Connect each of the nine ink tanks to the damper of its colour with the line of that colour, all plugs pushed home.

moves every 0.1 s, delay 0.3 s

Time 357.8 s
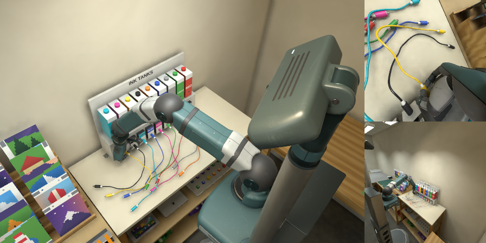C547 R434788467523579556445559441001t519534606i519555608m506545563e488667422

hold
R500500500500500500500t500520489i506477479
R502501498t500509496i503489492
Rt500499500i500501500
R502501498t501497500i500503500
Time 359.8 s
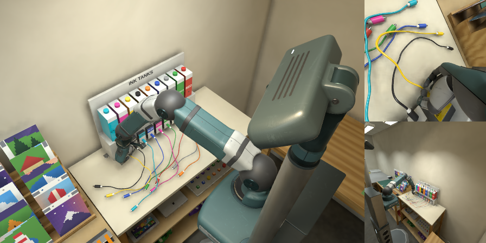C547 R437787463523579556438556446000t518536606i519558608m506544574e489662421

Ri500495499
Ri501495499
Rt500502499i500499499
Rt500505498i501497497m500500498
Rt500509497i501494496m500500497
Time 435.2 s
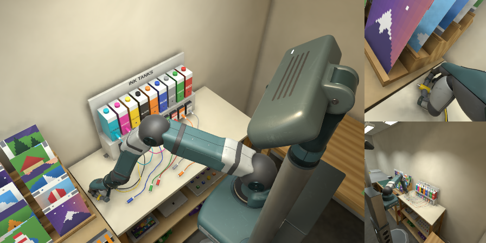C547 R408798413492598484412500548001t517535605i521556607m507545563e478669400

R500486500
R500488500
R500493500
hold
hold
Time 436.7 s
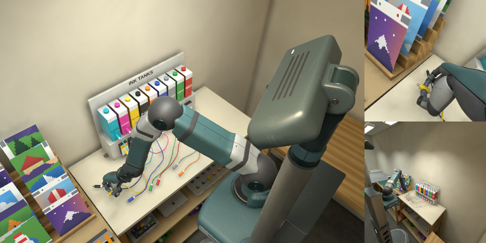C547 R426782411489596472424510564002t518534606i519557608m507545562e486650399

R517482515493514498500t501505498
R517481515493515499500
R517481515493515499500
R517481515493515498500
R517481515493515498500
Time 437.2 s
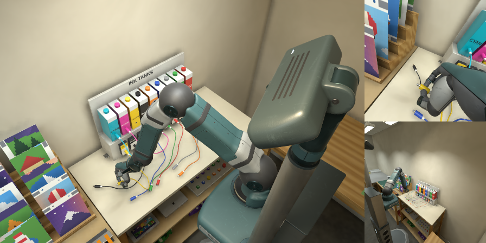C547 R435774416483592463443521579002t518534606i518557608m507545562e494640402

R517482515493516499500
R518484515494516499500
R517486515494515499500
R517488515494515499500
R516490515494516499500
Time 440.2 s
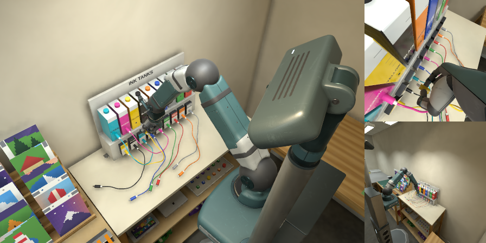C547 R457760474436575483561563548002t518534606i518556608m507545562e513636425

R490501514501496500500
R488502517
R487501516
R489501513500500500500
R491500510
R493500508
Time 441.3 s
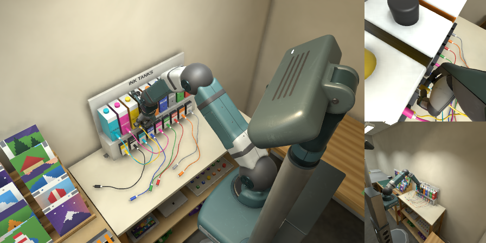C547 R448761484437575481559562551002t518534606i518556608m507545562e509643429

R498496502t502510495i502490494
R499496501
Rt501512494i502488493
Ri503488492
Rt501512494
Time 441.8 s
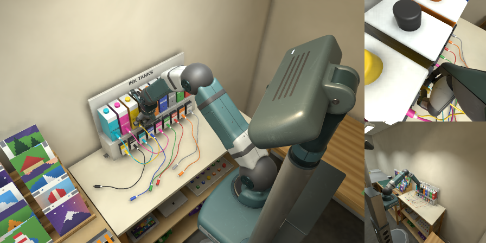C547 R448760485437575481559562551002t518534606i519556608m507545562e510643429

hold
Rt502510495i502489493
Rt502511495i502488493
Rt503515492i504485490m500500501
R499500501t504522486i505478483
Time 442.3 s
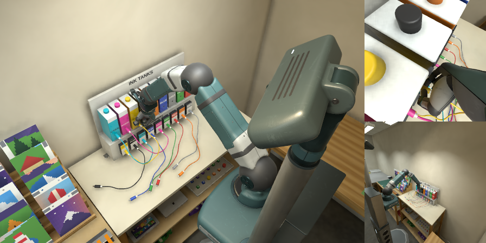C547 R448759485437575482559562551001t517535606i518557608m507545562e510643429

R498500501t504524483i501475478
R499502500t505525483i505475479
R499503501t505526482
R498502502501502502500t504523486i505478483m500500499
R498501503502505503500t504521487i505479484
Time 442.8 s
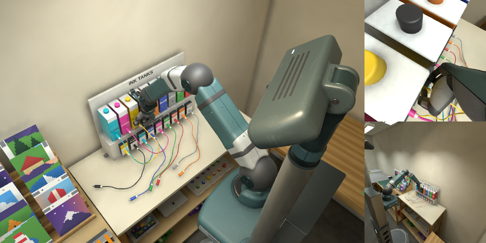C547 R448759485437575482559562551000t517536606i518557608m507545563e510643429

R497501503501506503500t505523485i505477482
R496501502501506503500t506526482i506475480
R496500503501506504500
R496500504501505504500
R496500504501503502500
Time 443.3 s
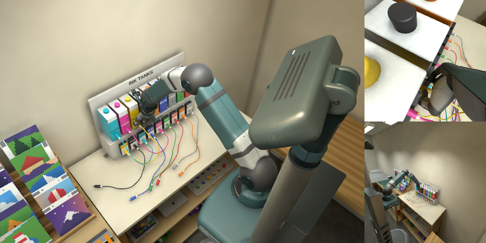C547 R447760485433573486560563549000t516536606i519556608m507545562e510643429

hold
hold
hold
R498500502t506520488i505480486
R499501502t502507497i502492496
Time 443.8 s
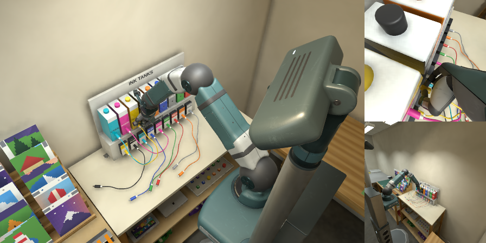C547 R446760486429570493560565546000t515536606i518556608m507545562e510642428

Rt500499500i500501500
R500501501t500497500i500503500
R503502496501499500500t500495500i499504499
R508503491501498500500
R511502488502498500500i499502500
R511501489502498501500t501500500i499503500m500499502
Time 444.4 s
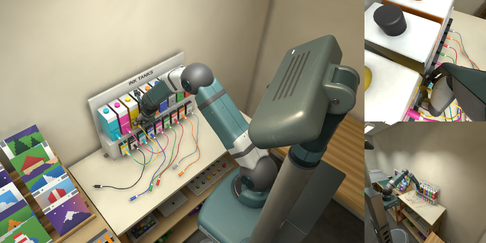C547 R447760486429570493560565546003t515534606i519559608m507545562e510642428

R507502493t502501500i500502500m500499506
Rm500499509
Rm500500508
Rm500500506
Rt501505500i501495500m500500504
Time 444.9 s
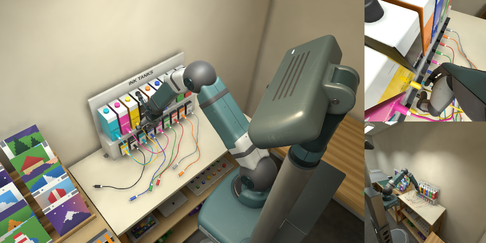C547 R451761481429570492558565549008t516531606i518563608m507544566e511639427

Ri500495500
Ri500495500
Ri500495500
Ri501495500
Rt500501500i501495500
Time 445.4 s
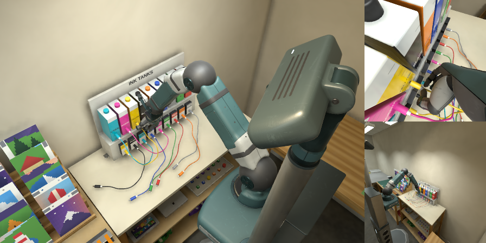C547 R451761481429570492558565549001t518535606i518559608m507543574e511639427

Rt500497500i501495499
Ri501495499
Rt500501499i500498499
Rt500505498i500498498m500500498
Ri500498498m500500497
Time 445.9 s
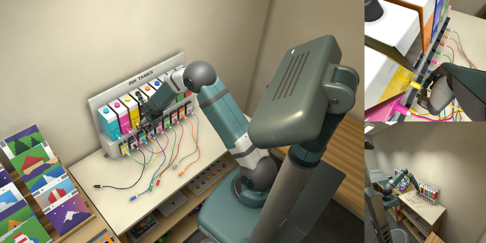C547 R451761481429570492558565549000t518535606i519553608m507543574e511639427

hold
Rt500504499m500500497
Rm500500497
Ri500496498m500500497
Rt500504498i501496498m500500497
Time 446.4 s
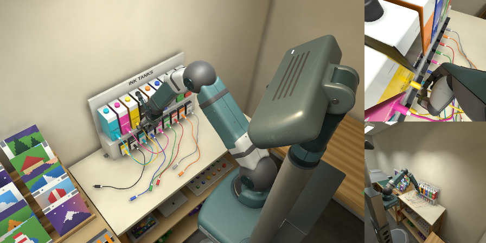C547 R451761481429570492558565549000t518536606i519552607m507543571e511639427

Rm500500497
Rt500506498i501495497m500500497
R499497501t501509496i502492495m500500497
R498495501i502491495m500500497
R497496503t501510495i502490494m500501498
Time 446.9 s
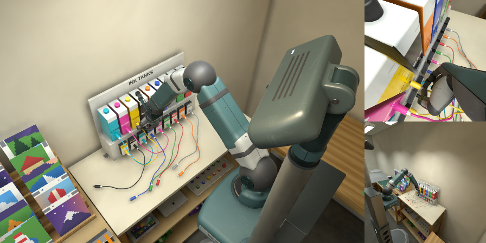C547 R451761481429570492558565549000t518536606i519552608m507544567e511639427

R495499505t501512494i502489493
R494500507t502513493i503488492m500501499
R493499508t502515492i503486491
R492499509t503515491i503485490
R492499508
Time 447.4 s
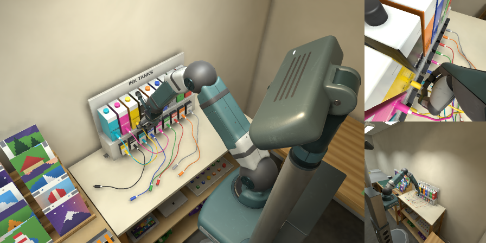C547 R451760481429570492558565549000t517537606i520552608m507545563e511639426

R491498510
R489498511
hold
R490498510501499501500
hold
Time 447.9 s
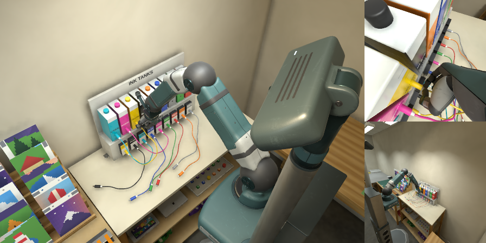C547 R450760483429570492558565549000t515538605i519552608m507545563e511640427

hold
R496499504t505513493i503487491m500500501
R500499499t504504498i501498496m500498503
R501500499t503493501i499510499m499500506
Rt502489502i498515500m499499506
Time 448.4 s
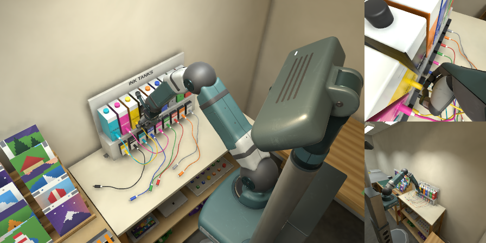C547 R450760483429570492558565549000t515538605i519552608m507545563e511640427

R500500500t502488502i498516501m500500505
R501499499i499508501m500500502
R505491499500500500500t500498500m500500505
R509483497i500499500
R511475491502498501500t500501499
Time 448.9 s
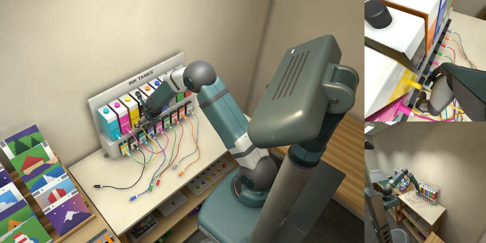C547 R450760482429570492558565550013t517527607i517567608m506544570e511639427

R509471485504495502500
R502473478506491502500
R495480474507488502500
R489488472508487503500
R486494472508486503500
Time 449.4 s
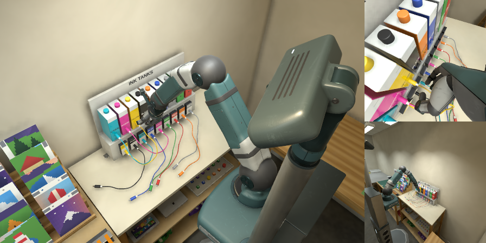C547 R454748477428569492554563556014t517527606i517567608m506543574e517630421

R484498473508486503500
R482502473509486503500
R480506473509486503500
R480509474509486503500
R479511475509486504500
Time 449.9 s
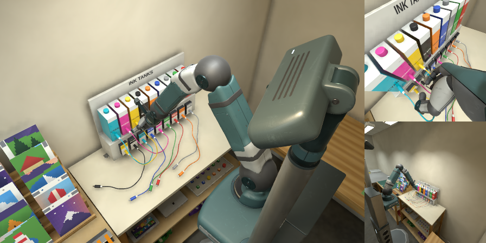C547 R448744463427567484534555576014t517527606i517567608m506543574e519624412

R478513475509486504500
R476515475509486504500
R476518475509486504500
R476521476510487504500
R475524477510487505500
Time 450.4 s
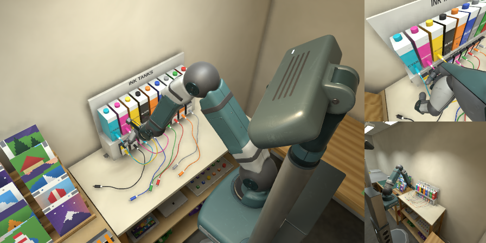C547 R437749449429566476508541591014t517527606i517567608m506543574e511628410

R473527478510487505500
R472529478510488504500
R472533479510488505500
R473536481510489505500
R473539483509490505500
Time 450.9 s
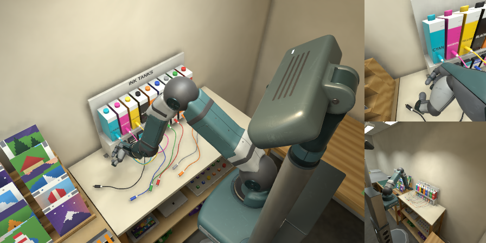C547 R422762437431566471482523596014t517527606i517567608m506543574e497640409

R475540486508491504500
R481536491507494503500
R486530494505496503500
R492522497
R497515500501499501500
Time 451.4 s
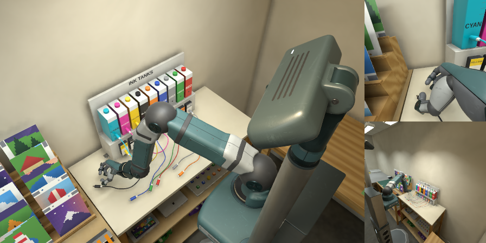C547 R408783427432566469462504592014t517527606i517567608m506543574e482663408

R499507501
hold
R500500500
hold
R500501500t500498500i500502500
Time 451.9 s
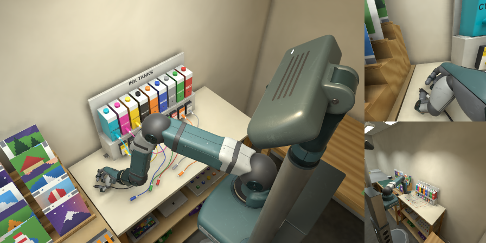C547 R405792426431565469459500591014t517527606i517567608m506543574e478675408

R497506501
R495512501
R494514501
R495512501
R497510501
R498506501
R499504500
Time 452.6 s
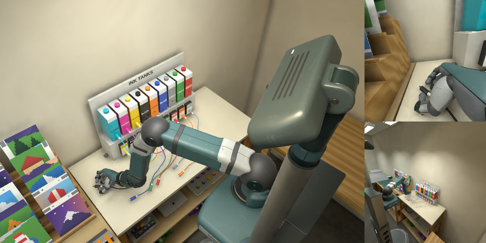C547 R403796426431565469459500591017t517525606i517569608m506544574e478680408

hold
Rt499500500
Ri499501500
Rt500505500i500496500
hold
hold
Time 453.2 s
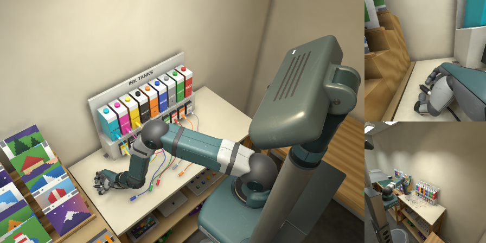C547 R402798427431565469459499591016t518525606i518568607m506543574e477683408

Ri500496500
Rt499502500i500496500
Ri500496500
Rt499503500i500496500
Ri501496500
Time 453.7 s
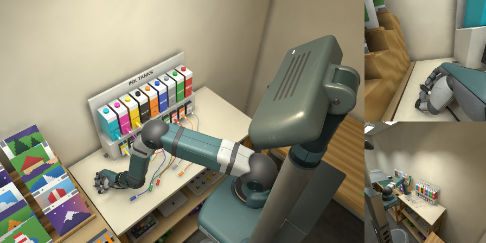C547 R402798427431565469459499591009t518530606i518564607m506543574e477683408

Rt500503500i501496500
Ri501495500
Rt500500499i500499499
Rt500502498i500498498m500500498
Rt500505497i501497497m500500497
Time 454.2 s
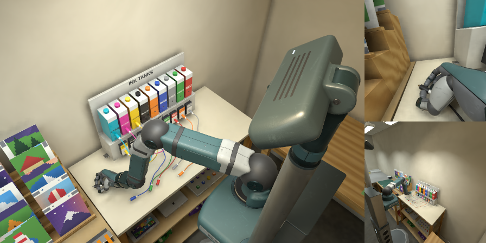C547 R402798427431565469459499591005t518532606i519560608m506543574e477683408

Ri500497498
Rt500505498i501495498m501500497
Rm501500497
hold
Rm500500497
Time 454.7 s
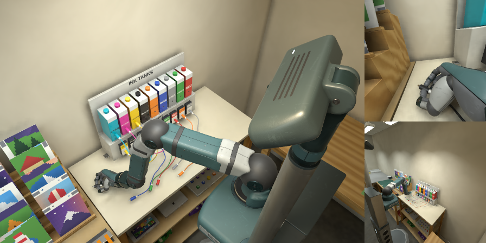C547 R402798427431565469459499591004t519533606i519559607m506544572e477683408

hold
Rt499506498i500495498m500500497
hold
hold
Ri501495498m500500497
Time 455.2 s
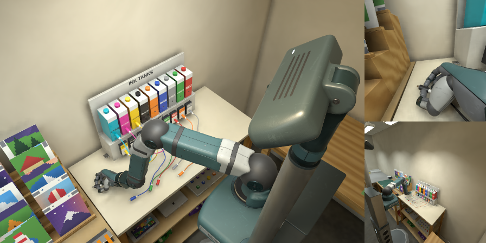C547 R402798427431565469459499591004t519533606i519558607m506545569e477683408

hold
R501503498500500499500
R500503498501499497500t500506498m501500497
R500503498502497494500
R500503499503496492500
